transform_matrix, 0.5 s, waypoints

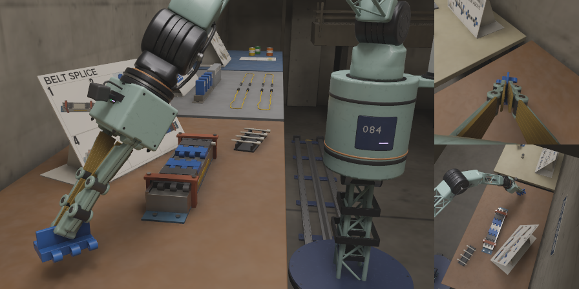R 976 -652 100, 43 -43 -79, -71 -70 -1, 5. Base. Camera 1524 -334 433, -94 -14 -32, -14 99 0
matrix: 0.557 -0.710 0.432 0.976 -0.566 -0.704 -0.429 -0.652 0.608 -0.005 -0.794 0.100; gripper: 0.005
base: 0.000 0.000 0.000

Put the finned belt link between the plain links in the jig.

matrix: 0.462 -0.820 0.339 0.890 -0.660 -0.573 -0.487 -0.629 0.593 0.001 -0.805 0.145; gripper: 0.000
